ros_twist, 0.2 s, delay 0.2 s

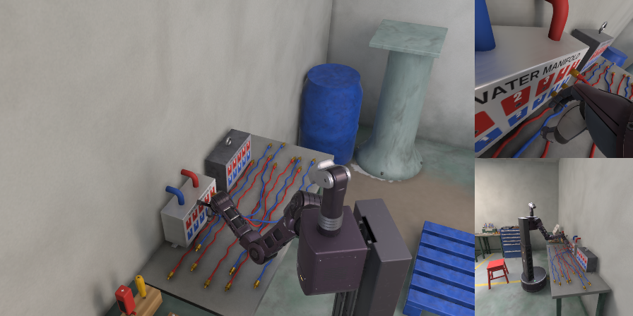R 392 -535 91, 35 7 -94, -19 -97 -15, 34, tips 12 16 104, 20 63 105, 5 62 105, -9 34 55, -18 33 49. Base. Camera 368 852 1508, -6 -78 -62, -99 10 -3

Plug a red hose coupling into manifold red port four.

twist: {linear: {x: 0.040, y: 0.119, z: -0.006}, angular: {x: -0.11, y: -0.02, z: 0.69}}
gripper: {position: 0.034}
thumb: {thumb_x: 0.000, thumb_y: 0.000, thumb_z: 0.000}
index: {index_x: 0.000, index_y: 0.000, index_z: 0.000}
middle: {middle_x: 0.000, middle_y: 0.000, middle_z: 0.000}
ring: {ring_x: 0.000, ring_y: 0.000, ring_z: 0.000}
little: {little_x: 0.000, little_y: 0.000, little_z: 0.000}
cmd_vel: {linear: {x: 0.000, y: 0.000}, angular: {z: 0.00}}
